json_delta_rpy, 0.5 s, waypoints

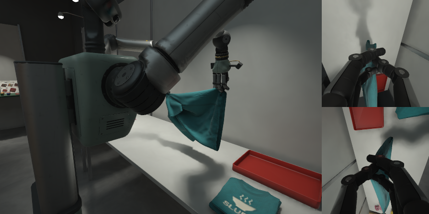R 618 -183 460, 27 1 -96, -96 0 -27, 0, tips 0 -4 143, 23 -8 141, 0 11 150, -23 -7 142. L 615 233 400, 28 0 -96, 96 0 28, 0, tips 0 2 142, 23 11 141, 0 -12 150, -23 6 142. Base. Camera -147 -566 533, 65 73 -22, 75 -66 1

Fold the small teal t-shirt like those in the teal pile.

{"right": {"position": {"x": -0.4, "y": 1.2, "z": 0.4}, "rotation": {"roll": 0.0, "pitch": -0.1, "yaw": 0.0}, "thumb": {"thumb_x": 0.0, "thumb_y": 15.1, "thumb_z": -8.7}, "index": {"index_x": 0.0, "index_y": -0.5, "index_z": -0.2}, "middle": {"middle_x": 0.0, "middle_y": -20.6, "middle_z": -8.5}, "ring": {"ring_x": 0.0, "ring_y": -0.8, "ring_z": -0.5}}, "left": {"position": {"x": 0.4, "y": 0.5, "z": 0.1}, "thumb": {"thumb_x": 0.0, "thumb_y": -12.7, "thumb_z": -7.4}, "index": {"index_x": 0.0, "index_y": 0.0, "index_z": 0.6}, "middle": {"middle_x": 0.0, "middle_y": 20.8, "middle_z": -9.1}, "ring": {"ring_x": 0.0, "ring_y": -0.3, "ring_z": 0.2}}}
